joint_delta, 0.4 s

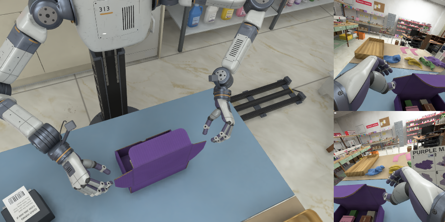R joints 16 50 -23 108 56 -34 53, 589 -210 1037, 26 74 -62, 97 -21 16, 28, tips 15 26 124, 21 68 125, 4 68 125, -12 68 121, -27 71 109. L joints 98 59 -131 113 154 26 -5, 580 177 1038, 29 -73 -62, -96 -25 -15, 27, tips 15 -26 124, 21 -68 125, 4 -68 126, -13 -69 121, -27 -71 109. Torso joints 800. Base. Camera 916 -237 1856, -49 31 -81, 42 90 9

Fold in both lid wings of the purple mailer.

R497469492492463505503492t501507498i500497499m500498499r500497500l500497500 L465470515490488536510492t500493498i500503499m500503499r500504500l500503500 B500500500
